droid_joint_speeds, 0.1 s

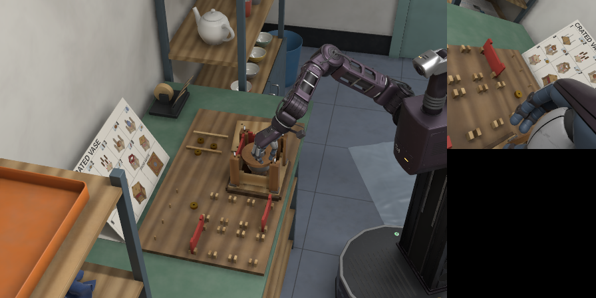R joints 126 19 -117 82 93 -63 61, 598 -38 210, 0 0 -100, 100 1 0, 20, tips 13 23 105, 20 55 105, 5 56 106, -8 34 55, -18 33 50. Torso joints 545. Base. Camera 1024 1245 1468, -16 -73 -67, -97 25 -4

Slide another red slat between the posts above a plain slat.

[-0.36, -1.12, -0.18, -1.12, 0.12, -0.64, 1.16, 0.76, 0.000, 0.000, 0.000, 0.000, 0.000, 0.000, 0.000, 0.000, 0.000, 0.000, 0.000, 0.000, 0.000, 0.000, 0.000, 0.008, 0.000, 0.000, 0.00]
